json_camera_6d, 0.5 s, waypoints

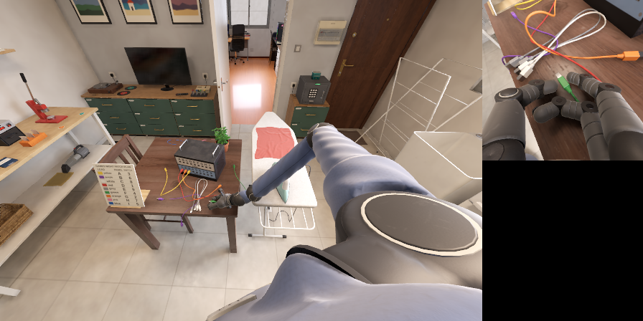R -184 276 1116, -67 24 70, 61 -37 70, 0, tips 0 -20 168, 15 16 178, -15 -25 119. Base. Camera 1731, 0 -72 -69
{"arm": {"position": [-0.184, 0.276, 1.116], "rotation": [-0.430, -0.897, -0.100, 0.608, -0.370, 0.702], "gripper": 0.000, "thumb": [0.000, -0.020, 0.168], "index": [0.015, 0.016, 0.178], "middle": [-0.015, -0.025, 0.119]}, "base": [0.000, 0.000, 0.000]}

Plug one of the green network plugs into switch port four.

{"arm": {"position": [-0.183, 0.278, 1.119], "rotation": [-0.430, -0.897, -0.100, 0.609, -0.370, 0.702], "gripper": 0.000, "thumb": [0.000, -0.020, 0.165], "index": [0.015, 0.020, 0.179], "middle": [-0.015, -0.025, 0.119]}, "base": [0.000, 0.000, 0.000]}
